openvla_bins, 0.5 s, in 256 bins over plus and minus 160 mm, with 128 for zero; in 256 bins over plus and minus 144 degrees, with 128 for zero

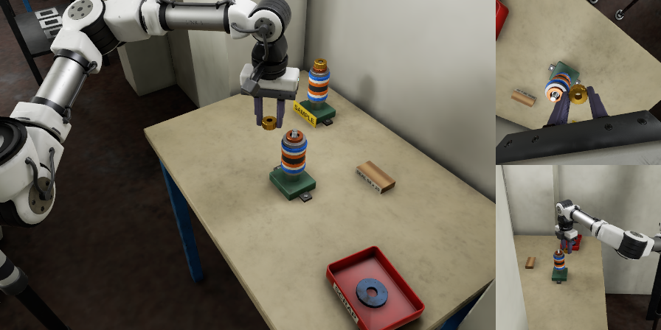R 47 -98 847, 4 72 69, -97 -14 20, 33. Base. Camera 716, -4 -72 -69

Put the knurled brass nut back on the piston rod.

166 131 125 126 96 97 0 128 128 128
